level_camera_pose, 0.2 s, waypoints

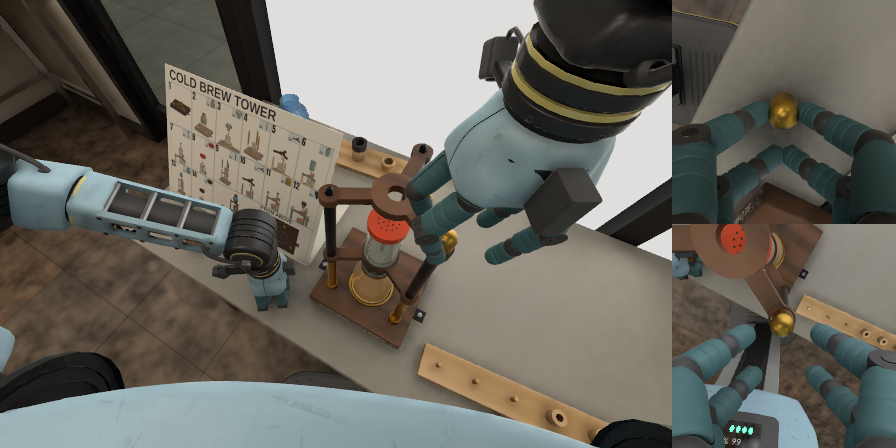R 114 232 132, 0 100 0, 100 0 0, 39, tips 19 -28 132, 19 27 132, -19 25 132, -19 -26 132. L -122 600 207, 0 100 0, -7 0 100, 15, tips 18 15 130, 19 -16 130, -19 -7 127, -19 5 127. Base. Camera 619, 0 85 52, 100 0 0
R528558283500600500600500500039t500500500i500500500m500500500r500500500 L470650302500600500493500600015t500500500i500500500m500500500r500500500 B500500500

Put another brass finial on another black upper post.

R534554291500600500600500500061t500489499i500512499m500513499r500487499 L469646301499600499493500600001t500488495i500519492m500507497r500493496
